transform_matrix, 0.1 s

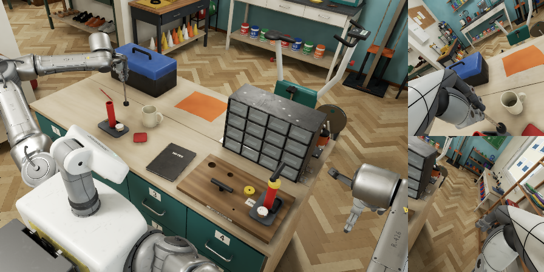R 462 -579 363, 0 0 -100, 93 -36 0, 104, tips 9 -10 133, 25 112 135, 7 113 135, -11 113 131. L 640 462 335, 4 1 -100, -93 -38 -4, 0, tips 18 -45 135, 26 -57 136, 7 -54 135, -11 -44 65. Base. Camera -200 -466 1026, 67 39 -64, 54 -84 6
right matrix: 0.364 0.931 -0.001 0.462 0.931 -0.364 0.002 -0.579 0.001 -0.002 -1.000 0.363; gripper: 0.104; thumb: 0.009 -0.010 0.133; index: 0.025 0.112 0.135; middle: 0.007 0.113 0.135; ring: -0.011 0.113 0.131
left matrix: 0.377 -0.926 0.038 0.640 -0.926 -0.377 0.008 0.462 0.007 -0.038 -0.999 0.335; gripper: 0.000; thumb: 0.018 -0.045 0.135; index: 0.026 -0.057 0.136; middle: 0.007 -0.054 0.135; ring: -0.011 -0.044 0.065
base: 0.000 0.000 0.000

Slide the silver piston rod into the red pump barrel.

right matrix: 0.364 0.931 -0.001 0.463 0.931 -0.364 0.000 -0.578 0.000 -0.001 -1.000 0.363
left matrix: 0.409 -0.912 0.040 0.636 -0.913 -0.409 0.017 0.514 0.001 -0.044 -0.999 0.344; thumb: 0.018 -0.050 0.133; index: 0.025 -0.053 0.135; middle: 0.007 -0.053 0.134; ring: -0.011 -0.044 0.064
